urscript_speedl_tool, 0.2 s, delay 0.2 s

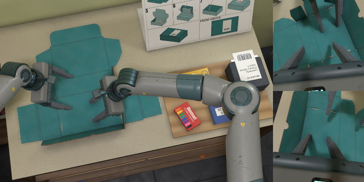R -148 1304 363, -49 87 -11, -21 0 98, 61. L -243 1262 419, 43 90 8, 2 8 -100, 105. Base. Camera 1324, 0 95 32, 100 0 0

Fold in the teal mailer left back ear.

speedl(in_tool([-0.001, -0.002, 0.003, 0.00, 0.00, 0.00]), a=5) # right
rq_move(133) # right
speedl(in_tool([-0.075, 0.030, -0.036, -0.08, -0.20, 0.56]), a=5) # left
rq_move(46) # left
set_base([0.000, 0.000, 0.00])
